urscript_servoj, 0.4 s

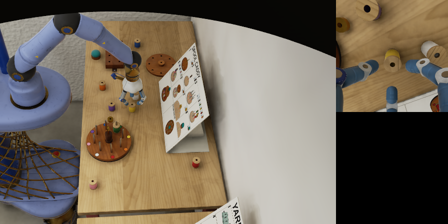R joints 9 33 13 108 -11 39 -23, 506 13 79, 0 0 -100, 83 56 0, 45, tips 0 -30 146, 27 16 147, -27 15 147. Torso joints 534. Base. Camera 483 -1202 1512, 10 62 -78, 100 -6 7
servoj([0.1583, 0.5798, 0.2334, 1.8897, -0.1994, 0.6889, -0.3986])
rq_move(174)
set_thumb([0.000, -0.030, 0.146])
set_index([0.027, 0.016, 0.147])
set_middle([-0.027, 0.015, 0.147])
set_torso([0.534])
set_base([0.000, 0.000, 0.0000])

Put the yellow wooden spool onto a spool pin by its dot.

servoj([0.1548, 0.5904, 0.2313, 1.8944, -0.2021, 0.6704, -0.3951])
set_thumb([0.000, -0.031, 0.146])
set_base([0.000, 0.000, 0.0001])
